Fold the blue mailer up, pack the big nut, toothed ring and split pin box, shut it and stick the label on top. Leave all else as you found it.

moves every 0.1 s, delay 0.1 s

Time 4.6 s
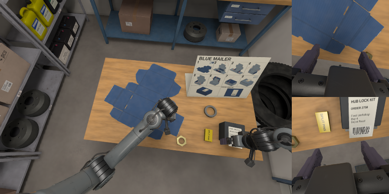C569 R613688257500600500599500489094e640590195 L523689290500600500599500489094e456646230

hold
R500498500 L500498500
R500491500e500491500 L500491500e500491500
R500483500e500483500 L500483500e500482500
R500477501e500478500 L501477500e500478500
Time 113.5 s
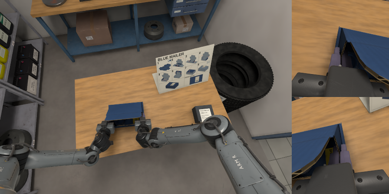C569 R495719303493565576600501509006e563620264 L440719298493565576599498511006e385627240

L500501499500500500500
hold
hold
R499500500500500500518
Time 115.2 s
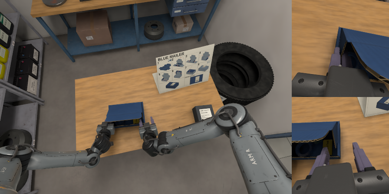C569 R505701291486571569593485534071e578602272 L440719297492564576599499511006e385628239

R502457506491472482500e547487489
R490461511492473483500e529507484
R482465516493475483500e502513493
R477469518493477484500
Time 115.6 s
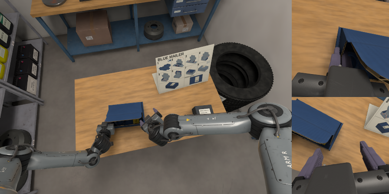C569 R503686295481582554569472567089e592600269 L440719297492564576599499511006e385628240

R466480518492474482500
R452496518491470479500
R444508516491469478500
R446516512492471479500
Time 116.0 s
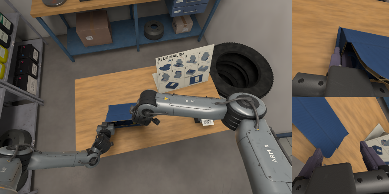C569 R486680303487592536525468591089e572598275 L441719297492564576599499511006e385628239

R456518506493477484500
R474517497496486491500
R490514493499494496500
R498508495500498499500
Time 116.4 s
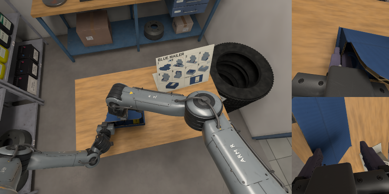C569 R470687304497597526491474596089e542596276 L440719297492564576599499511006e385628240

hold
hold
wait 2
R501501501
hold
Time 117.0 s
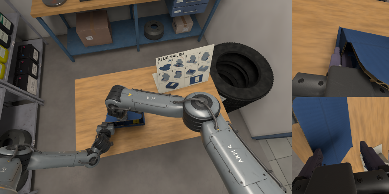C569 R470688303497597526490474596089e541597275 L440719297492564576599499511006e385628240

R501501500
hold
hold
L501500500500500500518
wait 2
